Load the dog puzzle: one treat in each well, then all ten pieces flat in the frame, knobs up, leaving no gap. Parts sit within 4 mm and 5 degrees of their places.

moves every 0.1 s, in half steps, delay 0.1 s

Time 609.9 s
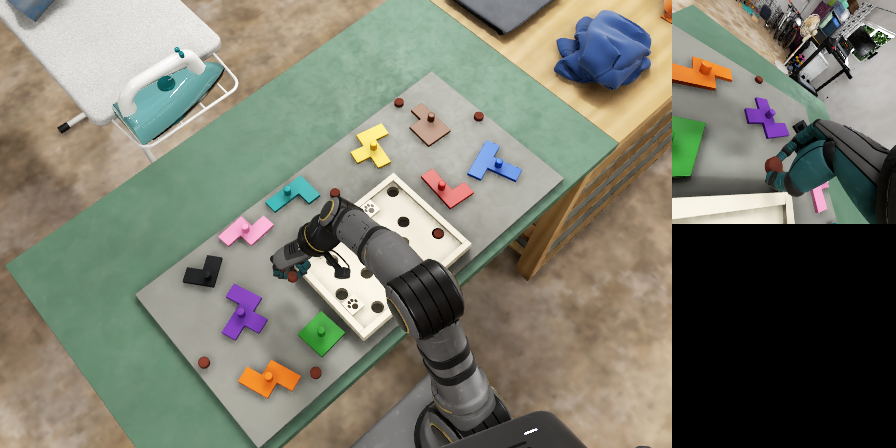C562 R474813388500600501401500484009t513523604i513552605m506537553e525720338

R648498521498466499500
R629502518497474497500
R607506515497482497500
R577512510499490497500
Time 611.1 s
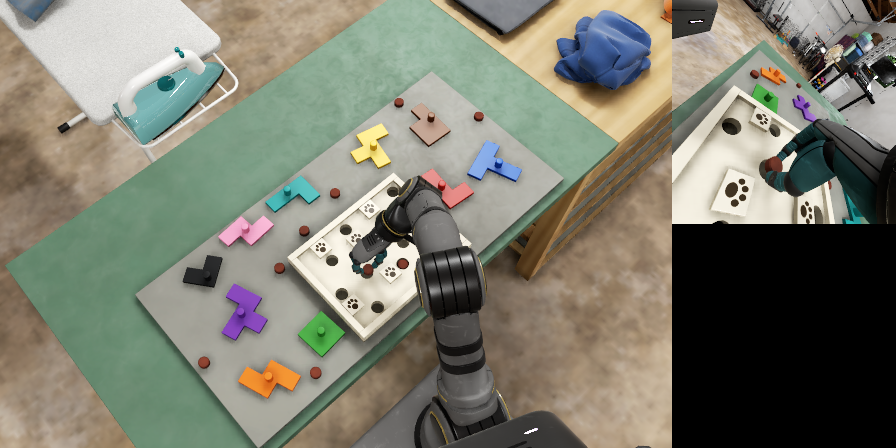C562 R508817393500600500407500463009t513524604i513553605m506538553e534721345

hold
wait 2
R498500499
hold
hold
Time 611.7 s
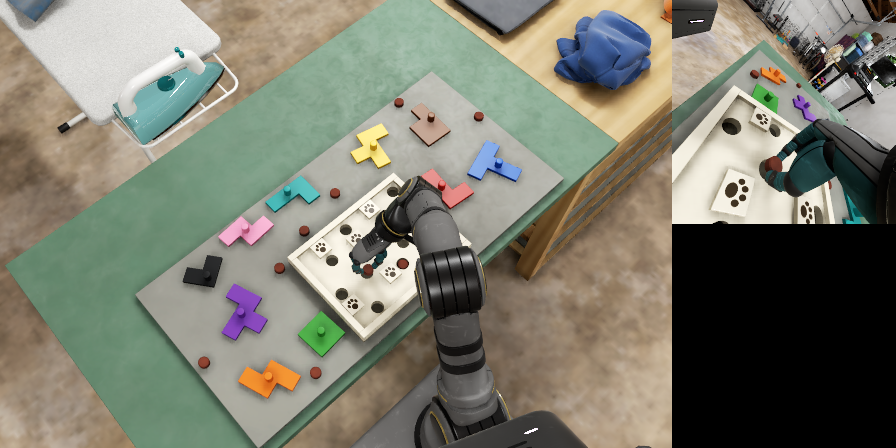C562 R508817393500600500407500463009t513524604i513553605m506538552e534721345

hold
R497506503
R497512503
R497514503
R499512502t501507498i501493498
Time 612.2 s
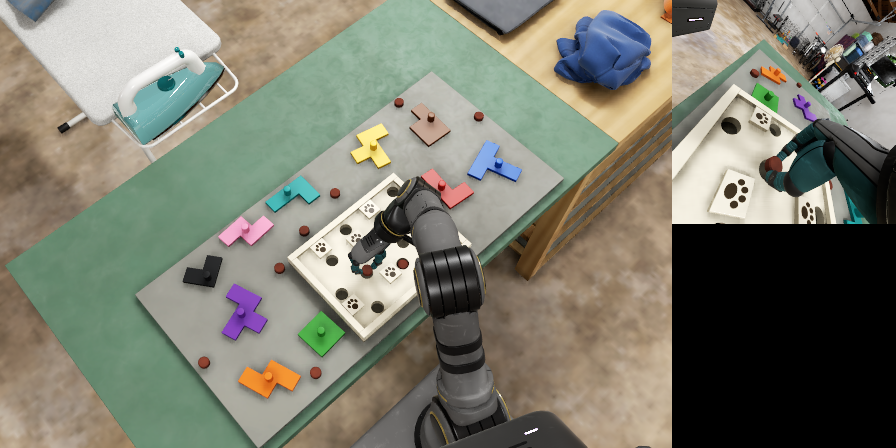C562 R507818393500600500407500463009t513524604i513553605m506538552e534722345

R499510502t500502499i500497499
Rt500499500i500501500
Rt500499500i500501500
R500500500t500499500i500502500
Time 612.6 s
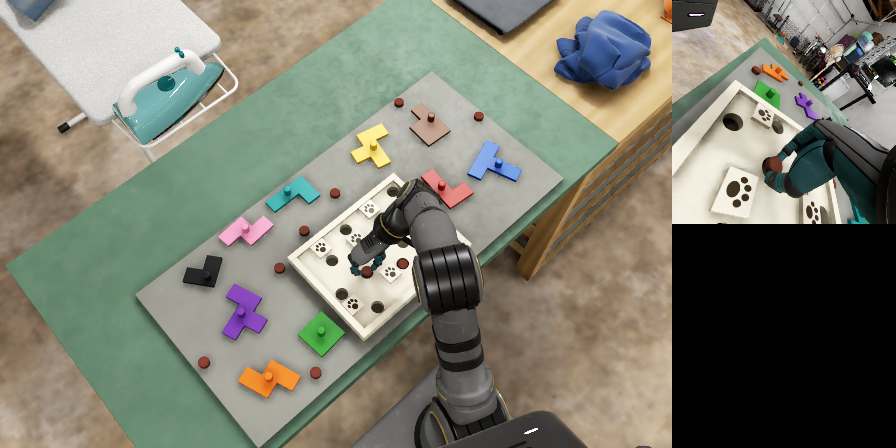C562 R507820393500600500407500463011t513522604i513553605m506538552e534722346

Rt500498500i500502500
hold
Ri500502500m500500501
Rt500500501i500502500m500499505
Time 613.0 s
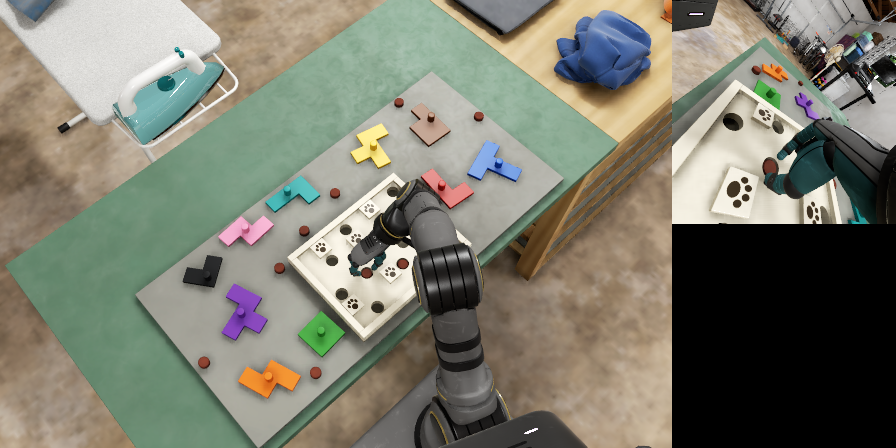C562 R507820393500600500407500463014t513520604i513556605m506538552e534722346

R498498499i500502500m500498506
R491486495m499499506
R477474488t500498500i500503500m499500505
R445470470t500497500
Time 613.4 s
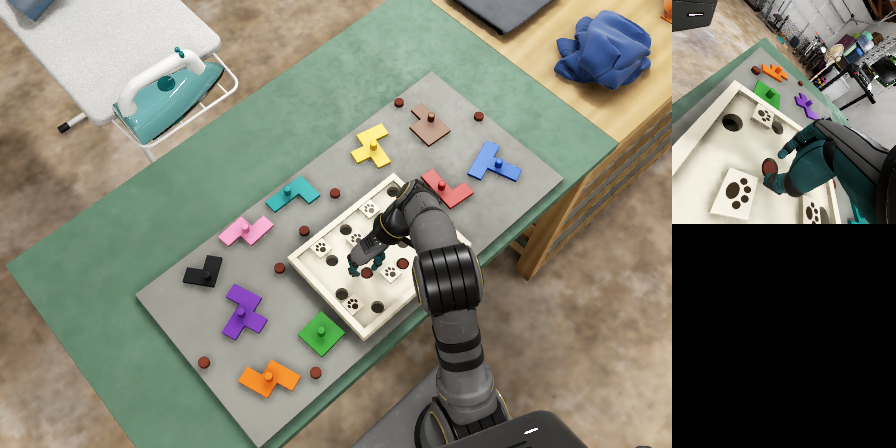C562 R507819393500600500407500463014t513520605i513558605m506536558e534722346

R413476452m500500502
R387486436m500500502
R375494428m500500501
R369498426
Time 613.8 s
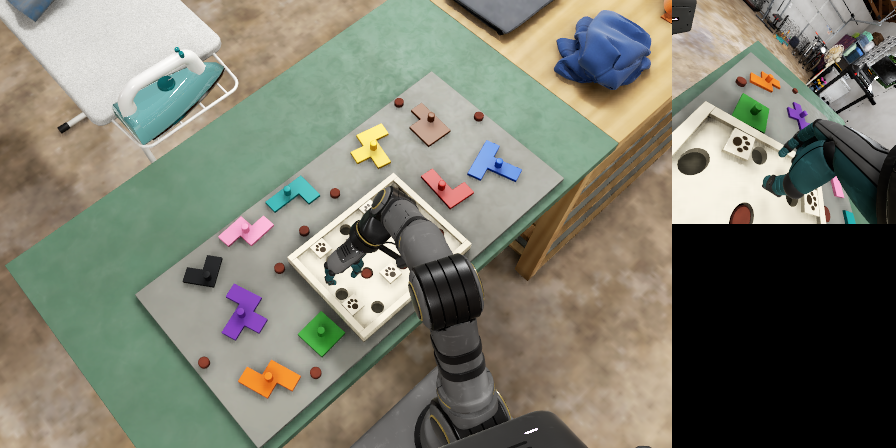C562 R493815385501600500407501463018t513518605i513561605m505536562e532719339

R367500425499500502500
R367500425e459504479
R367502425
R365500425
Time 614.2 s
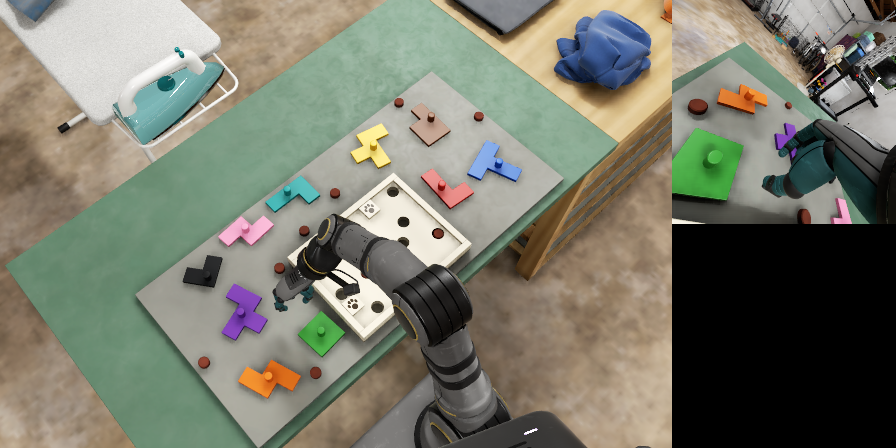C562 R469815371501600500407501463019t513518605i513561605m505536562e526718335

R367502425
R373502427
R380504432
R397510442
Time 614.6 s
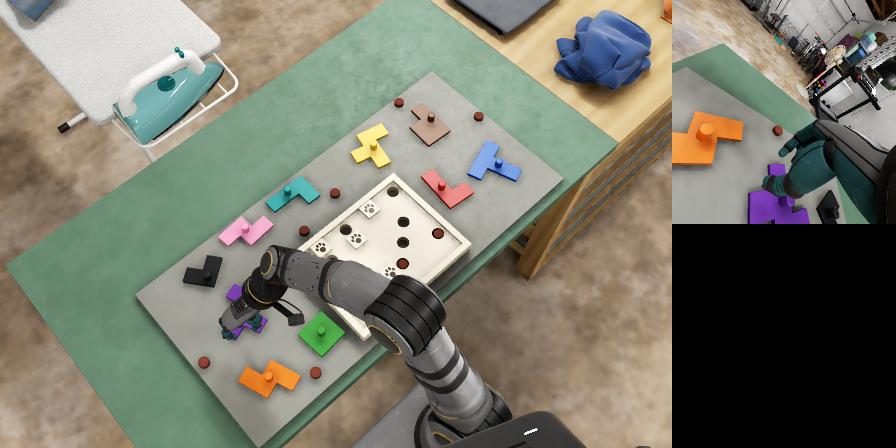C562 R446816357501600500407501463019t513518605i513561605m505536562e517721332

R417518453
R445524470
R467526484
R487520495
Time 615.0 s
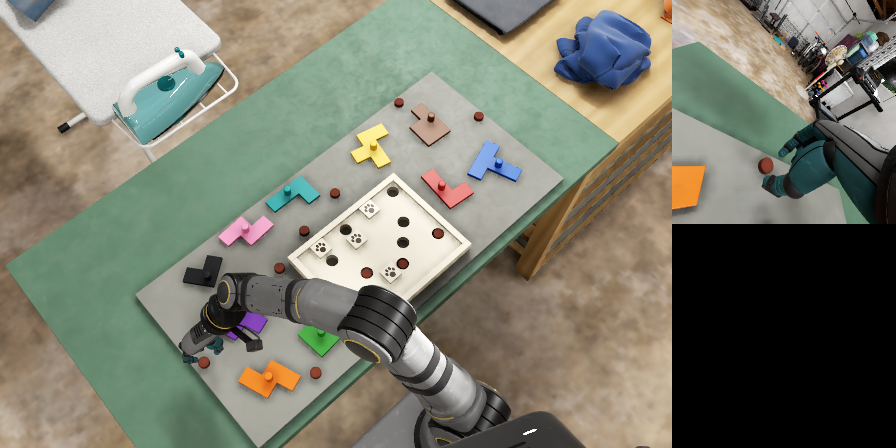C562 R430818348501600500407501463019t513518605i513561605m505536562e509726331

R496514501
R501508503
hold
R502502501
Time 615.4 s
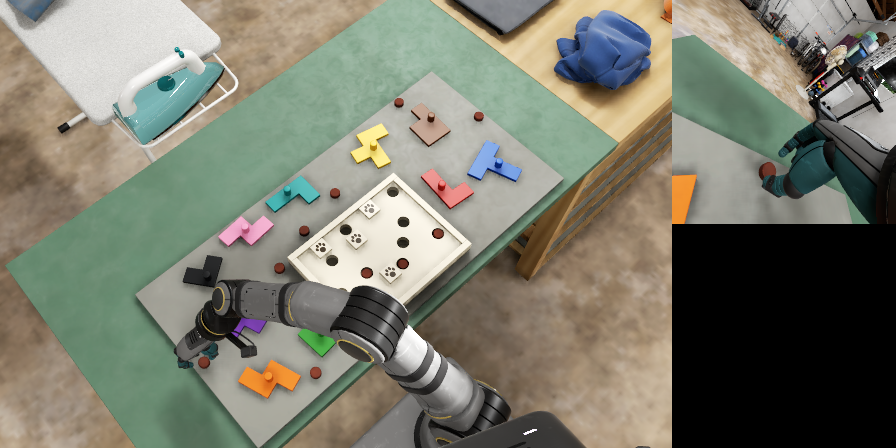C562 R428822347500600500407500463019t513518605i513561605m505536562e507728332

hold
hold
hold
R501510503
R503520503t500504500i500497500
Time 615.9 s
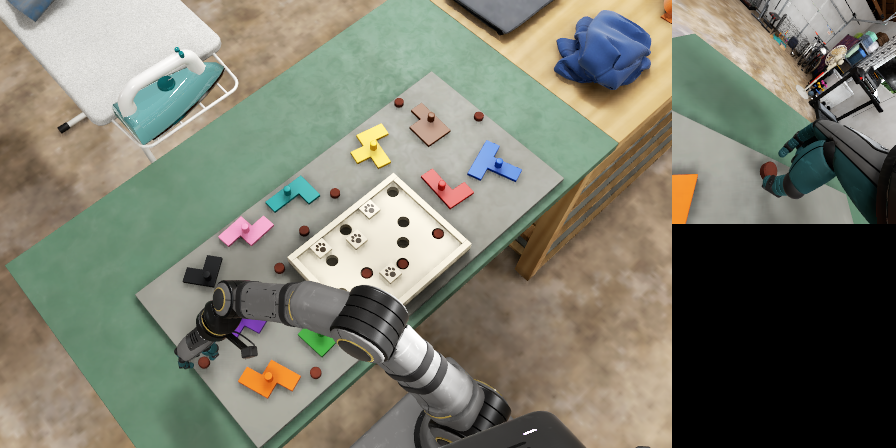C562 R428822347500600500407500463019t513518605i513561605m505536562e507728332

R503522503t500506500i500495500
R502514501
R502506501t500505500i500495500
Rt500505500i500495500
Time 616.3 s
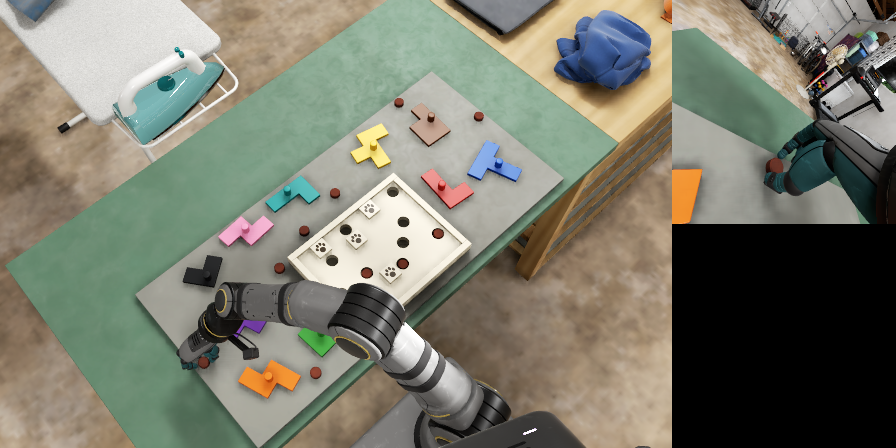C562 R428825347500600500407500463012t513522605i513557605m505536562e506729333

R501500503t500502500i500497500
Rt500503499i500496499
Rt500507497i501492497m500500498
Rt501511496i502489496m500500497
Ri501490497
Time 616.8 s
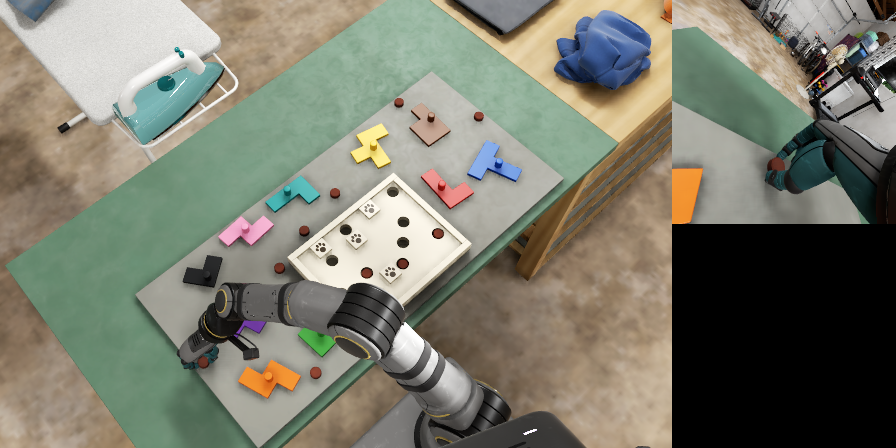C562 R428826347500600500407500463009t513524605i513554605m505536562e506729334

R502496501m500500497
R506480502
R513462505m500500497
R536448511
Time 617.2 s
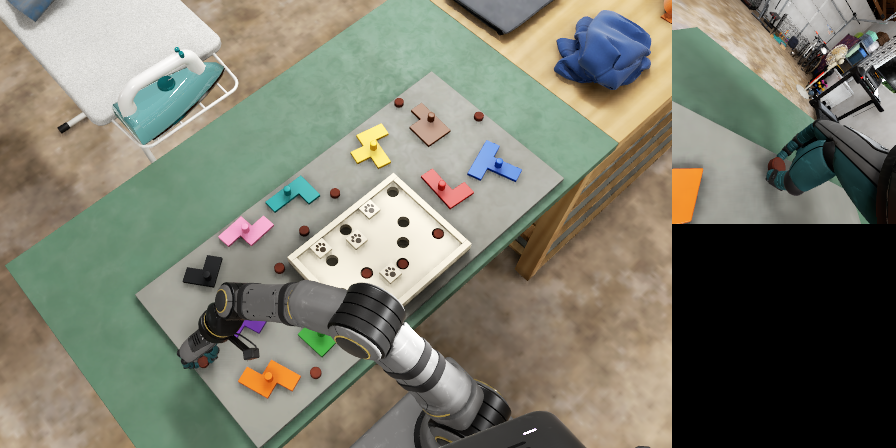C562 R428825347500600500407500463008t513525604i513554605m505537558e506729333

R561448520
R595458532i502490497m500500498e560456485
R620474538e567458485
R640486543
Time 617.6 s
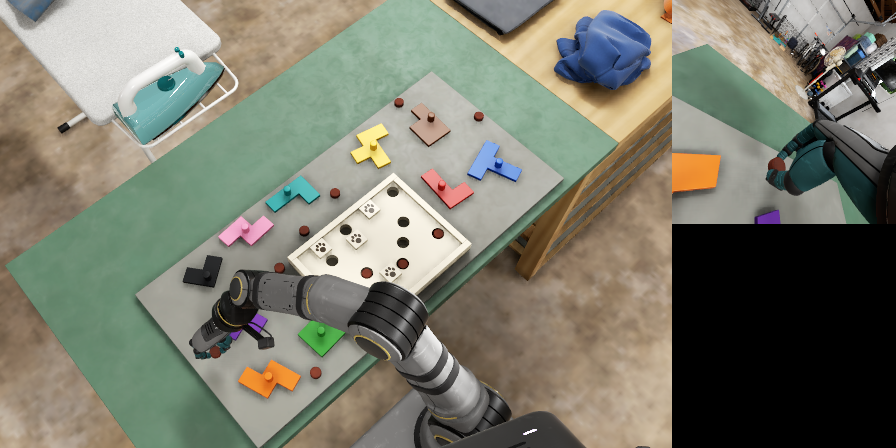C562 R438816350500600500407500463008t513525604i513554605m505537556e515722331

R649492546m500501498
R653494548498498499500
R653496548
R653498548
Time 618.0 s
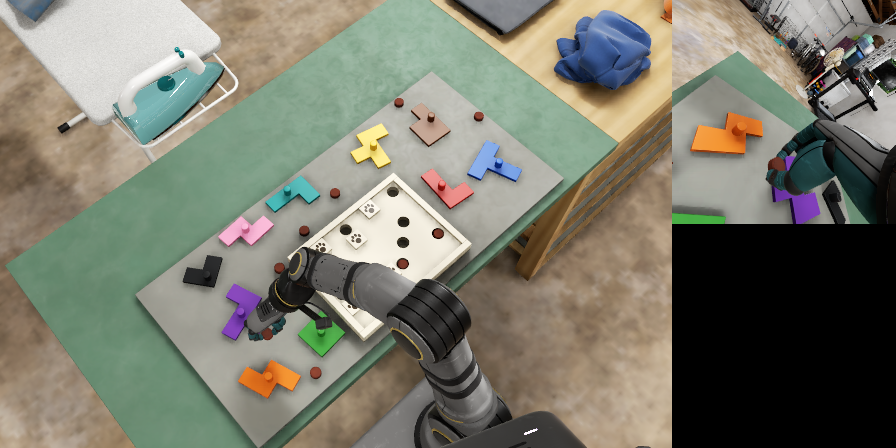C562 R463814359499600500407499463008t513525604i513554605m505537553e527716329

R651498547
R647498546
R640498543
R623502537
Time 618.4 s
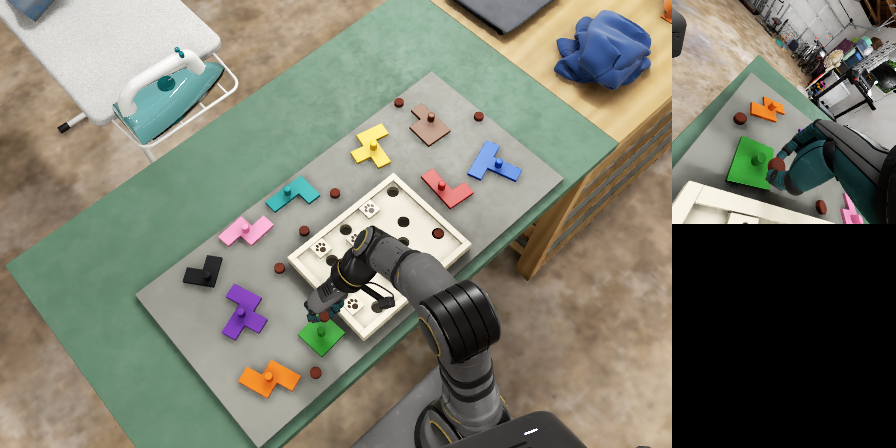C562 R490813367499600500407499463008t513525604i513554605m505538553e536713328

R603506532
R572512524
R547516517
R525516509
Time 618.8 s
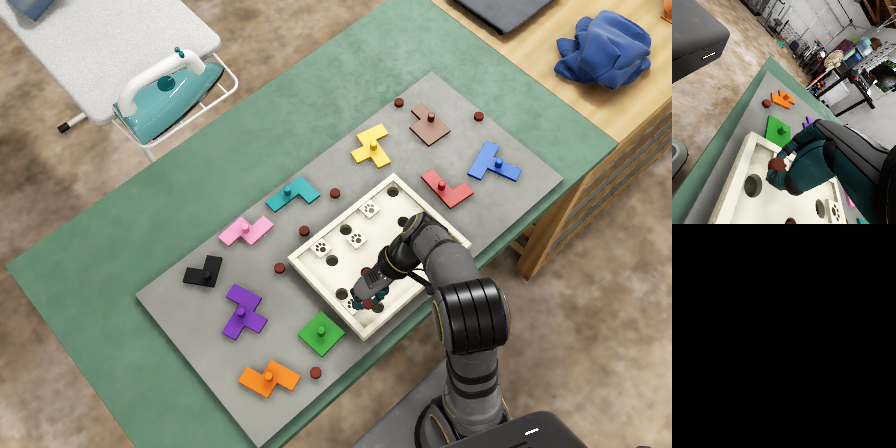C562 R509814373499600499407499462008t513525604i513554605m505538553e539714330

R509512503
R502508501
R499506502
hold
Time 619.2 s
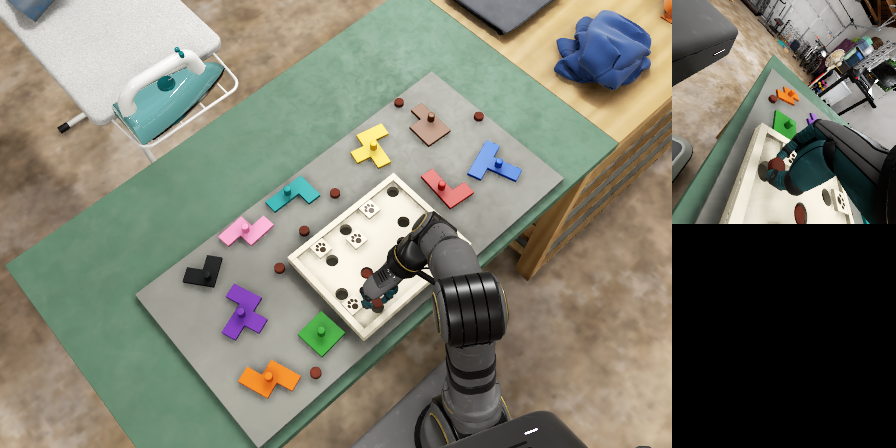C562 R512817374500600499407499462008t513525604i513554605m505538553e539714332

hold
hold
R503504499
R503510499
R503514499
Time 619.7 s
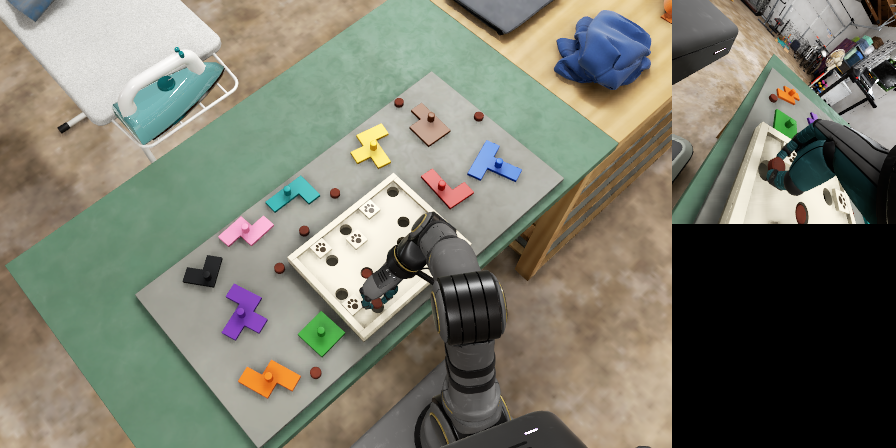C562 R513817374500600499407499462008t513525604i513554605m505538553e539715333

R502514501t501507499i501492498
R499510502t500502499i500497499
R499506502t500499500i500501500
Ri500502500
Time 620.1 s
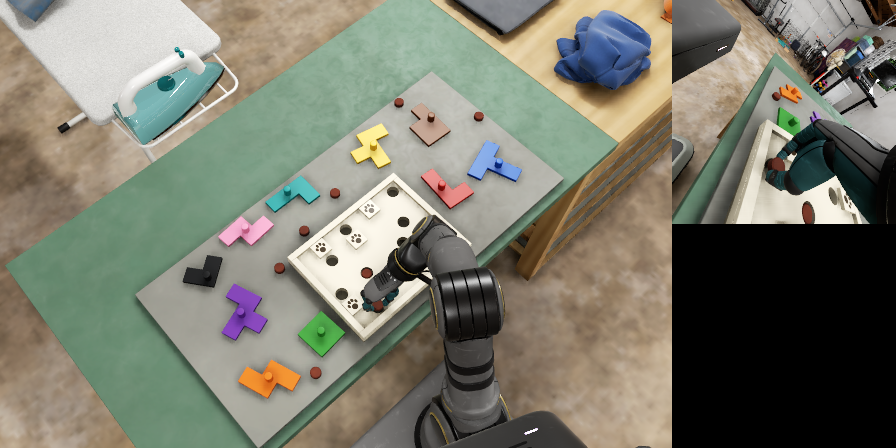C562 R513820374500600499407499462009t513524604i513554605m505538553e538715335

Rt500499500i500502500
Rt500499500
hold
hold
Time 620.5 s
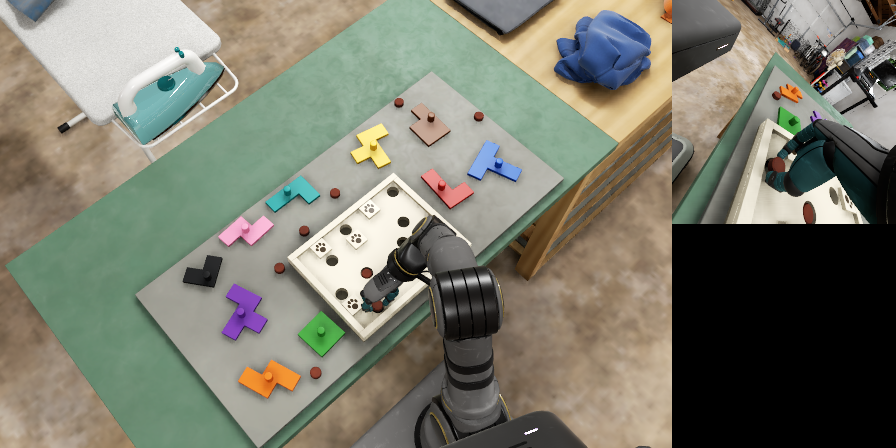C562 R513820374500600499407499462012t513523604i513557605m505538553e538715335

Rt500498500i500501500m500499504
R500490500m500500505
R500474500i500501500m500500505
R500456500t500499500m500500505
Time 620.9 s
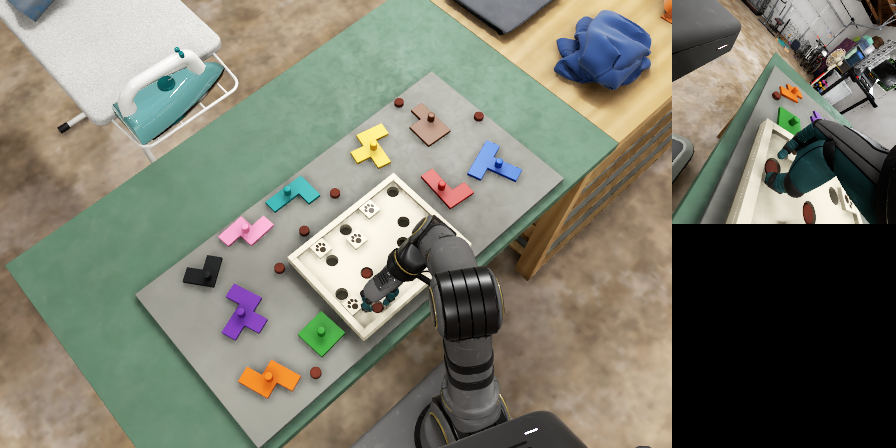C562 R513820374500600499407499462013t513522604i513557605m505537556e538715335

R500440500
R499438502m500499503
R499448502m500500502
R500468500500500500500
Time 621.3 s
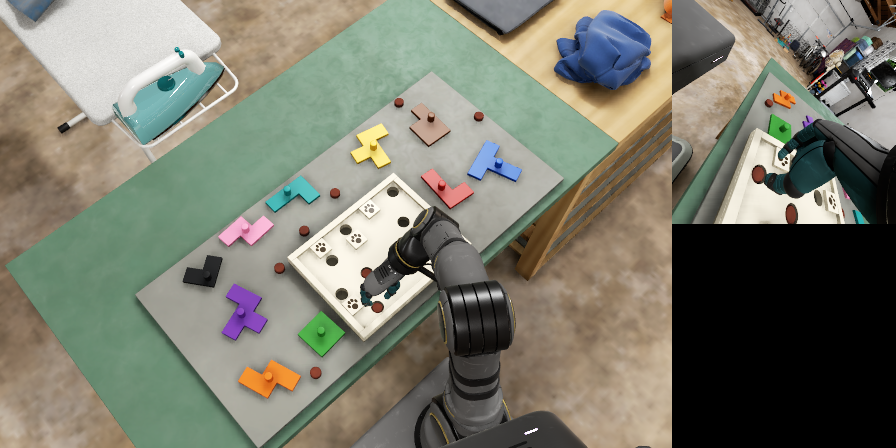C562 R513810374500600500407500462014t513521604i513558605m505536561e541713328

R500484500
hold
hold
hold
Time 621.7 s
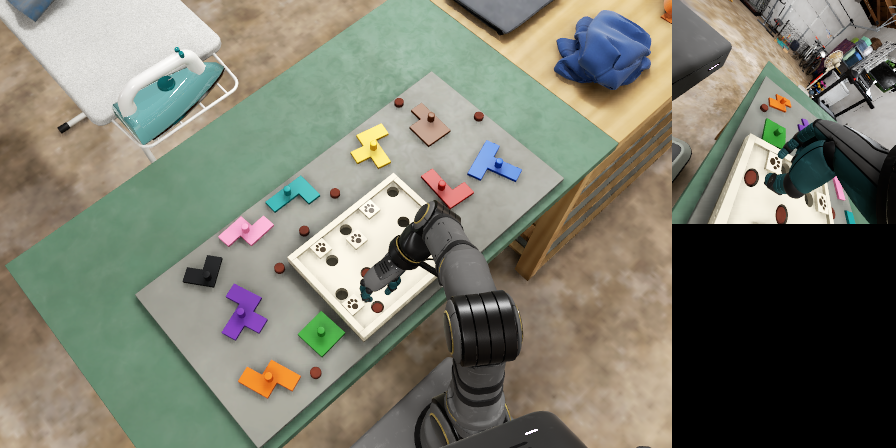C562 R513806374500600500407500462014t513521604i513558605m505537562e542712325

B500497500
B500489500
B500477500
B500464500
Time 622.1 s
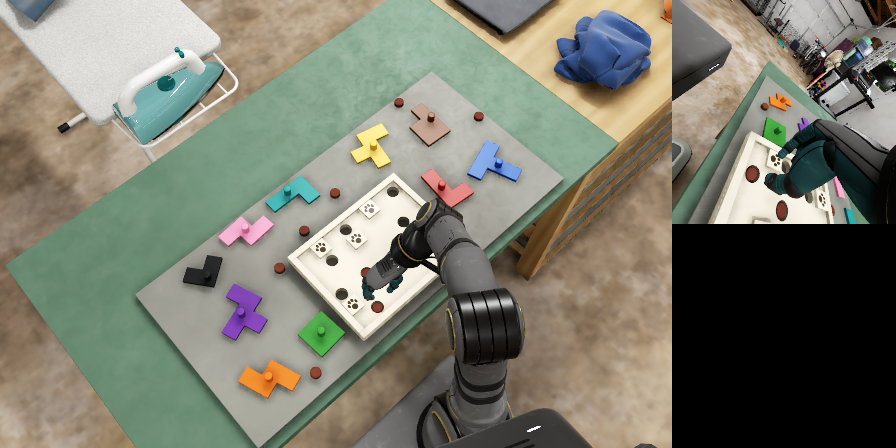C562 R515806375500600500407500462014t513521604i513558605m505537562e544712326

B500454500
B500446500
B500440500
B501436500
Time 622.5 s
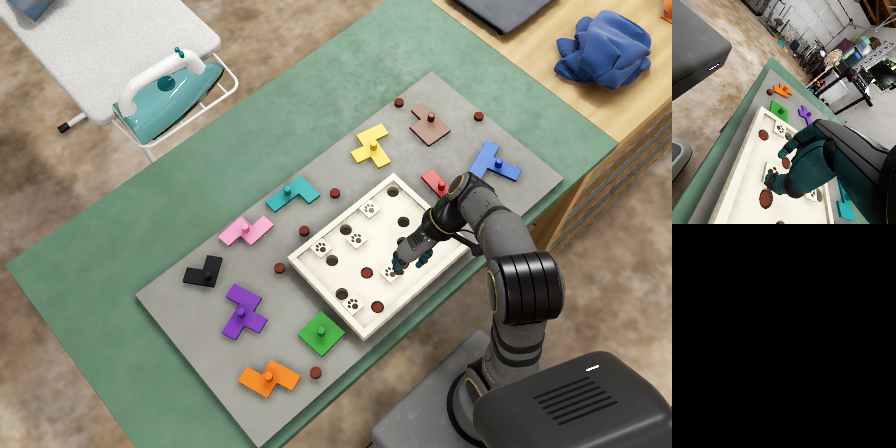C562 R531806390500600500407500462014t513521604i513558605m505537562e557712339

B501436500
B500438500
B500442500
B500448500
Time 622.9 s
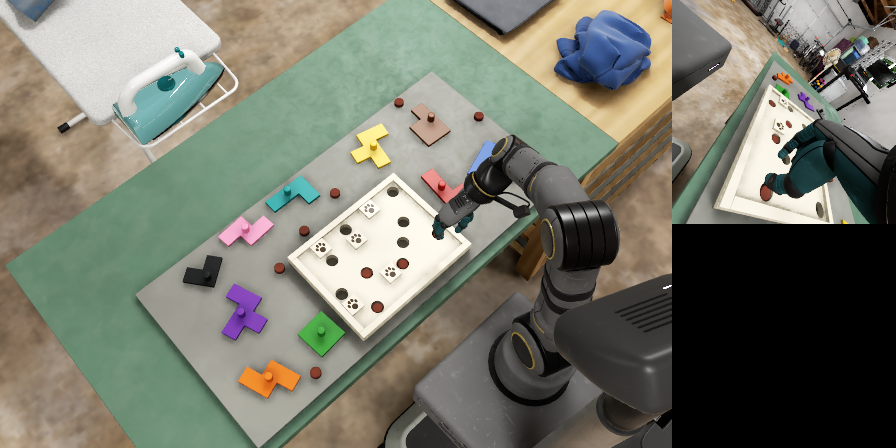C562 R551806408500600500407500462014t513521604i513558605m505537562e578712357

B500457500
B500468500
B500481500
B500492500
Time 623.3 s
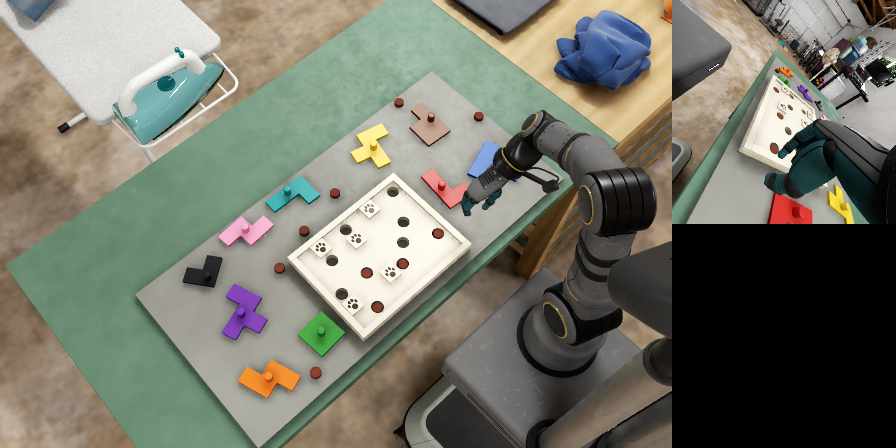C562 R564806420499600500407499462014t513521604i513558605m505537562e592712370

hold
hold
hold
hold
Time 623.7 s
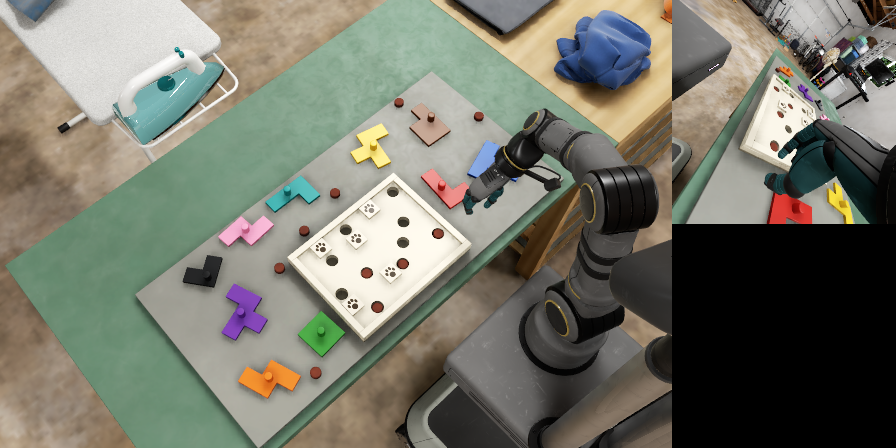C562 R564806420500600500407500462014t513521604i513558605m505537562e593712372

R485502488t500497500i499503500
R464504475
R430506458i500502500
R401506450i500501500
R375508445
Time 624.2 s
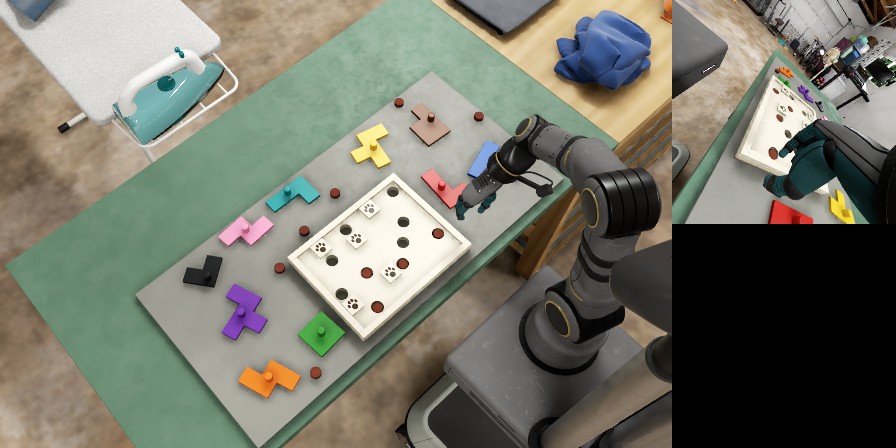C562 R558807416500600500407500462018t512518604i513561605m505537562e593711369

R359508448
R352508452499508502500
R349508453499518502500
R348508450499528502500
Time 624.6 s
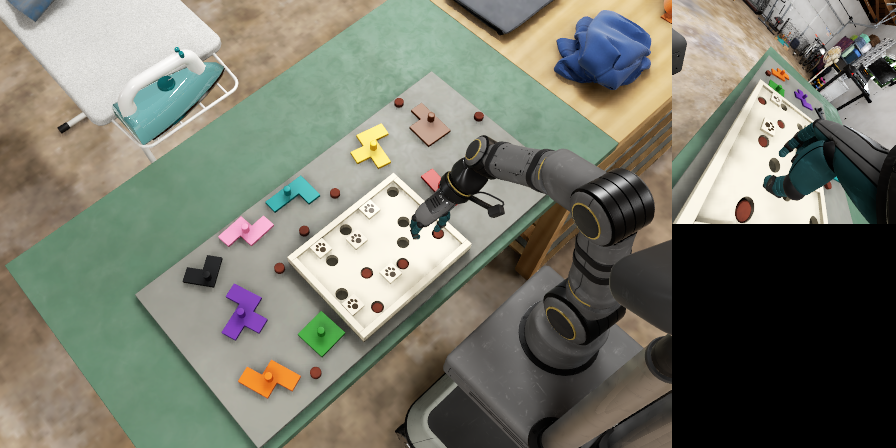C562 R534808407500600500407500463018t512518604i513561605m505537562e589712368

R350508445501532503500
R355508436501536503500
R366510423501536503500
R387512399499538502500
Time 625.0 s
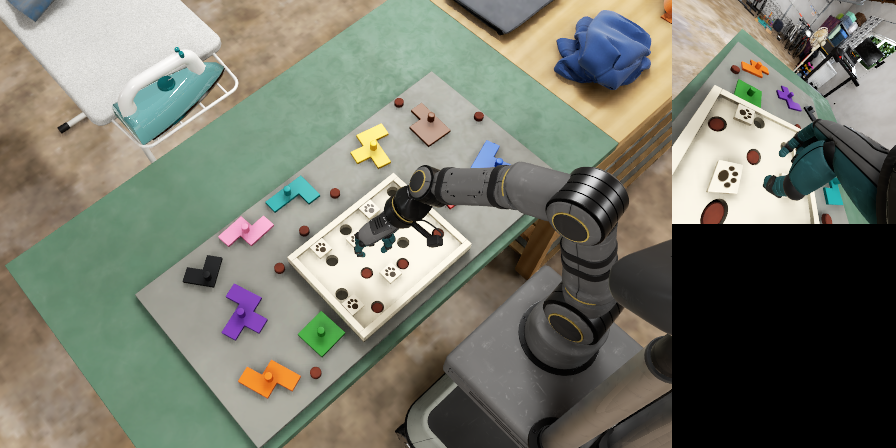C562 R508810397501600500402501481018t512518604i513561605m505537562e581713369

R412512382501536503500
R447508386501530503500
R473506403501524503500
R491504418499520502500
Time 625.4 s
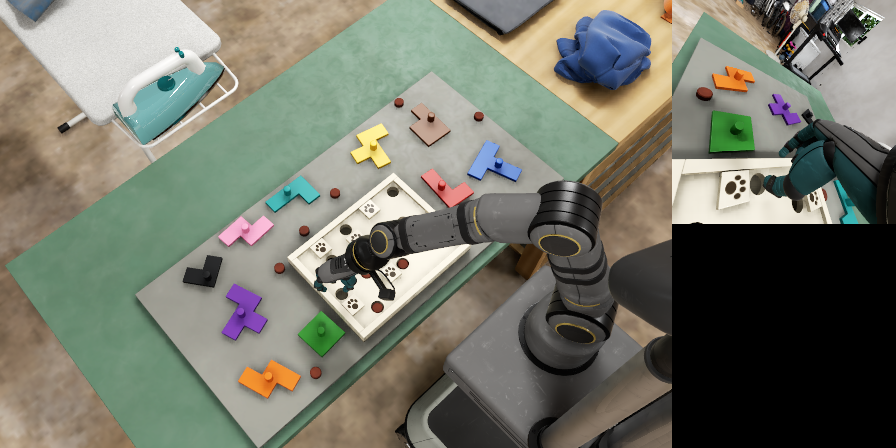C562 R491813377501600500400501502018t512518604i513561605m505537562e574714364

R495506424499518502500
R494506421500518500500
R490508420500518500500e493512413
R486506419500518500500e497518408
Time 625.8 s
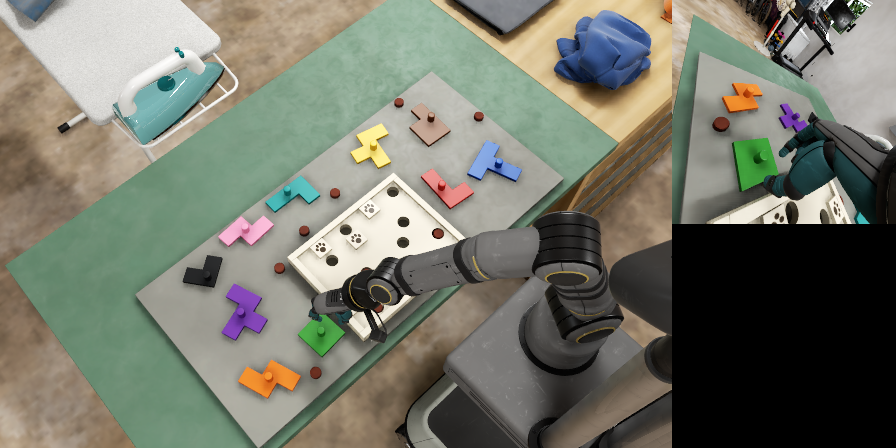C562 R490814363500600500401500515018t512518604i513561605m505537562e573715352

R481510423499518502500e492524410
R469516425499514502500e482534413
R465524437499510502500e474538429
R471530456500504500500e474534455
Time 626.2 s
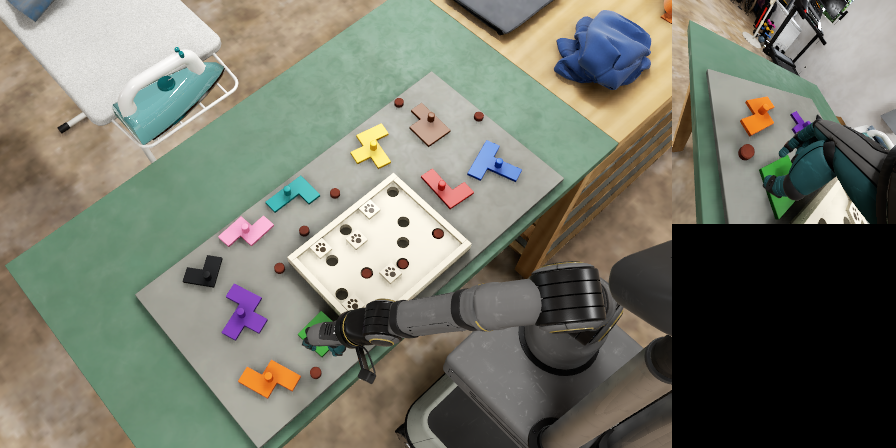C562 R486816348500600500403500525018t512518604i513561605m505537562e572719336

R482528479e478524477
R492520493e484512492
R498512499e491506497
Re496502501
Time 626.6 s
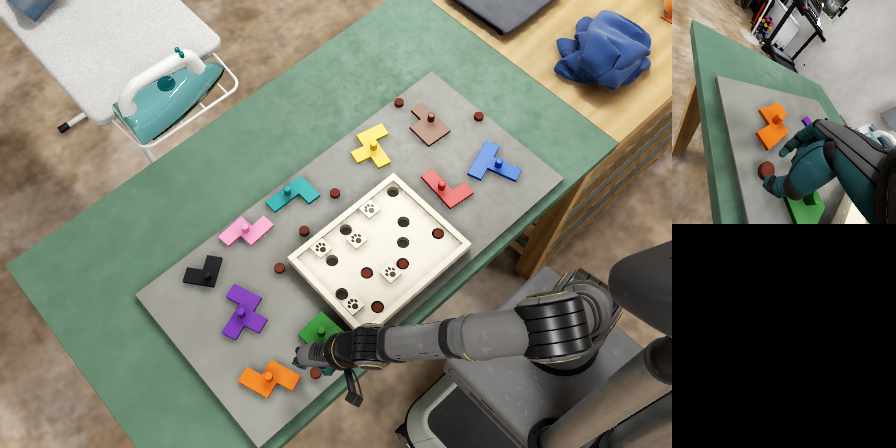C562 R482821342500600500404500527018t512518604i513561605m505537562e568724330

hold
R501500503
hold
hold
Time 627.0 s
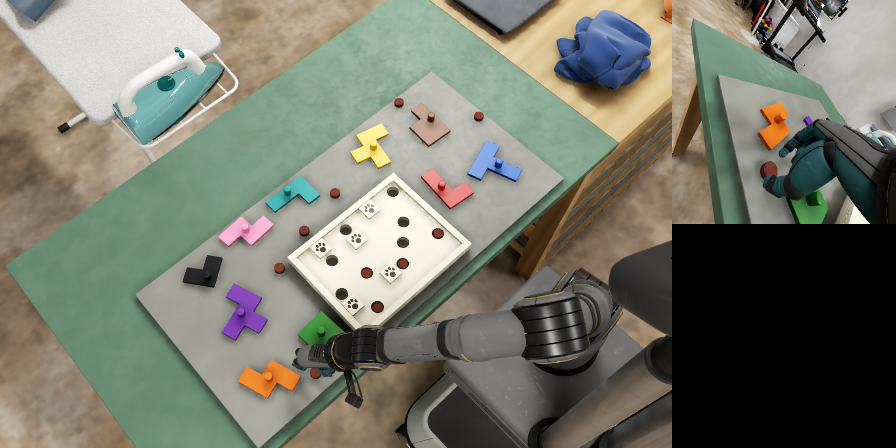C562 R482822342500600500404500527018t512518604i513561605m505537562e567724330

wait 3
R501498504
hold
hold
R501500503
hold
hold
R501510503
R501520503t500502500i500498500
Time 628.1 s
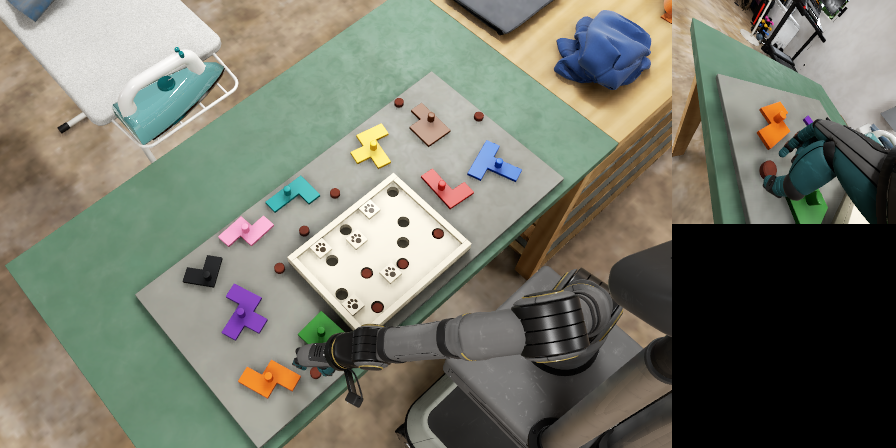C562 R482822342500600500404500527018t512518604i513561605m505537562e567724330

R501522503t500504500i500495500
R501514503
Rt500503500i500495500
R502502501t500503500i500495500
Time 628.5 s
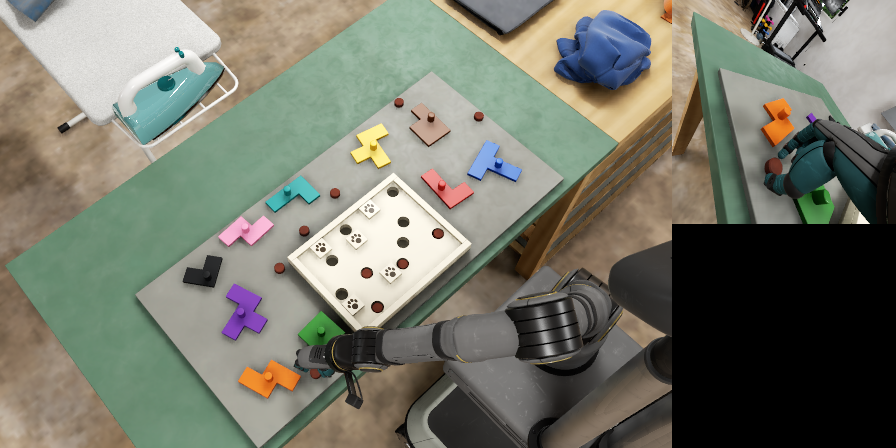C562 R482825343500600500404500527013t513521604i513557605m505537562e565725330

Ri500495500
Rt500499501i500499500
Rt501503500i501496499
Rt501508498i501492497m500500497
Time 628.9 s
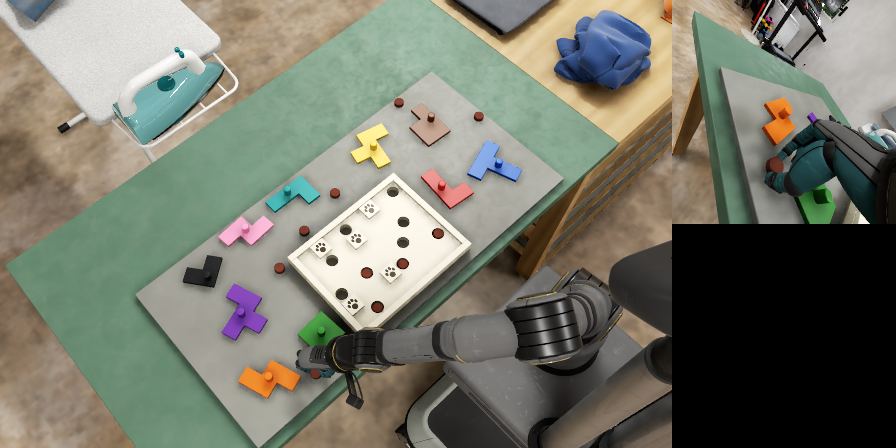C562 R483826342500600500404500527011t513522604i513554606m505537562e565725330

Rt501511497i501490497
R501496504
R502484507t501511497i502490497m500500497
R502468511
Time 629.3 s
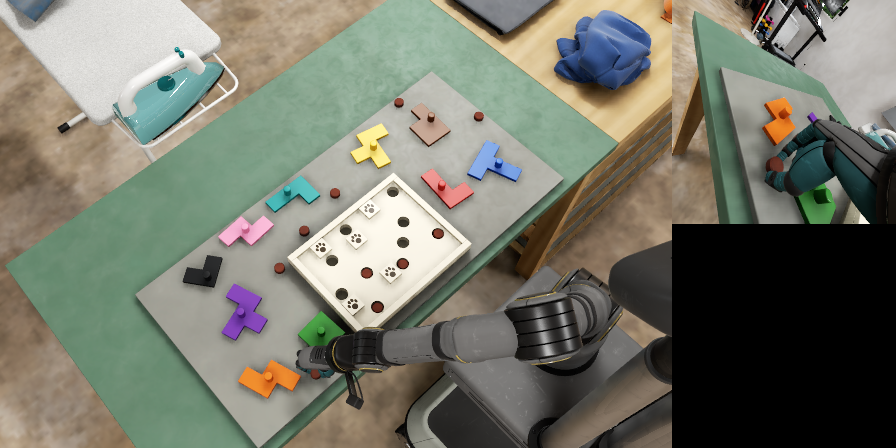C562 R483826342500600500404500527009t513523604i513553605m505537560e565725330

R503456522500498500500m500500497
R501452539500494500500
R494458559500490500500m500500497
R488468576500488500500
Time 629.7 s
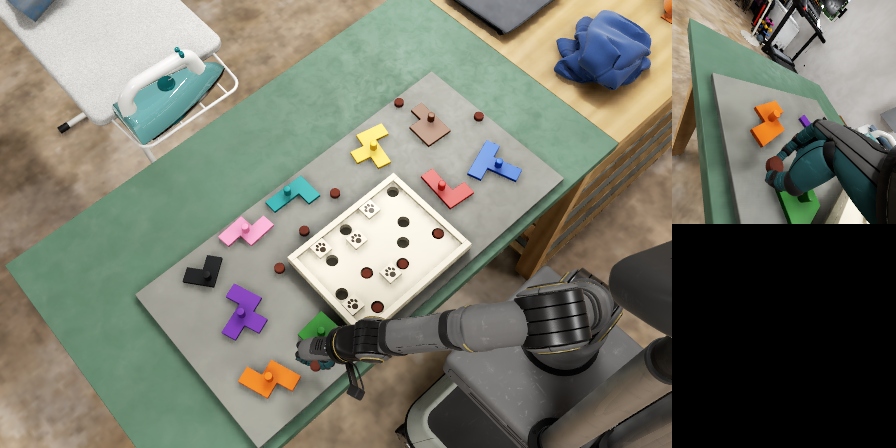C562 R483819346500600500403500525009t513524604i513553605m505537556e568721334

R495478592500484500500
R511484601500484500500m500501498
R539488605
R562492600
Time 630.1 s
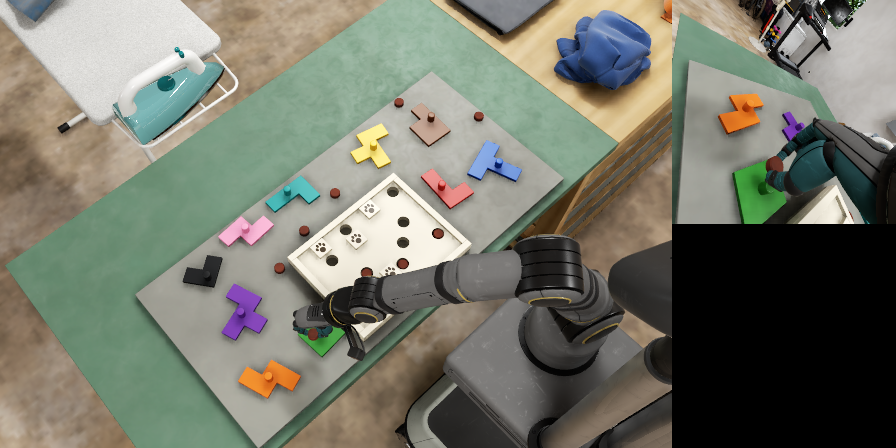C562 R483815363500600500401500516009t513524604i513553605m505537553e569716355

R567498587
R557502573
R538510556
R520514539
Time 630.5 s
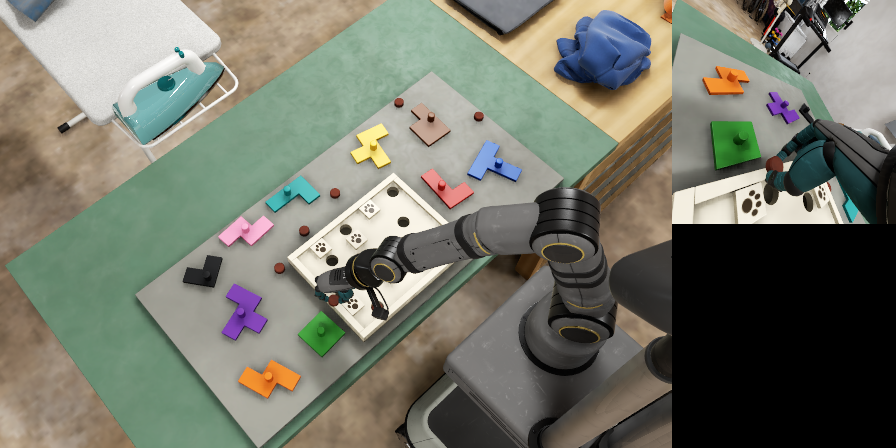C562 R492814376500600500401500515009t513524604i513553605m505538553e575714364

R509514522
R503510510
R501506503
R501504503
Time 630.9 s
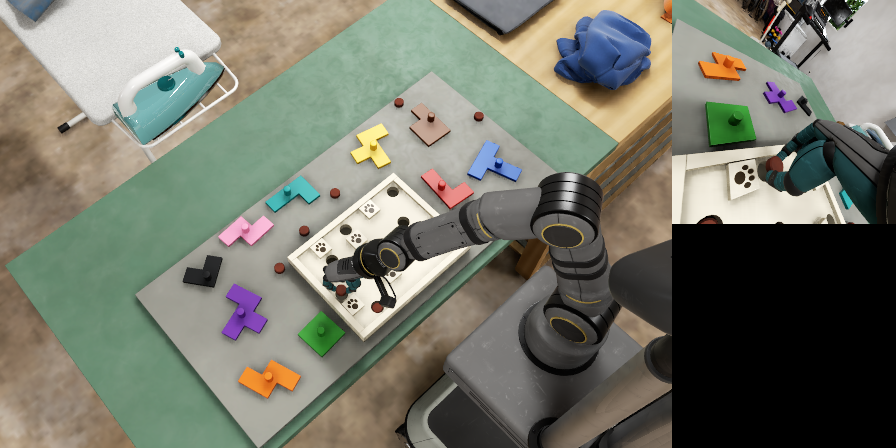C562 R495817381500600500401500515009t513524604i513553605m505538553e576715369

hold
hold
hold
R501502503
R501504503
